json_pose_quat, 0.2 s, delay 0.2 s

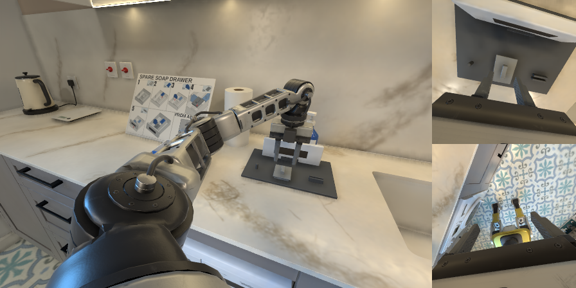R 278 -19 248, 0 0 -100, 0 -100 0, 110. L 475 489 68, 0 0 -100, 71 -70 0, 44. Head 68 27. Camera 75 85 388, 34 83 -45, 93 -38 0
{"right": {"position": [0.278, -0.019, 0.248], "rotation": [0.001, -1.000, 0.000, 0.000], "gripper": 0.110}, "left": {"position": [0.475, 0.489, 0.068], "rotation": [0.000, -0.923, -0.385, 0.000], "gripper": 0.044}, "head": [1.185, 0.471]}

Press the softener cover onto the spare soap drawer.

{"right": {"position": [0.278, -0.018, 0.248], "rotation": [0.001, -1.000, 0.001, 0.000]}, "left": {"position": [0.475, 0.489, 0.062], "rotation": [0.000, -0.922, -0.386, 0.000]}}
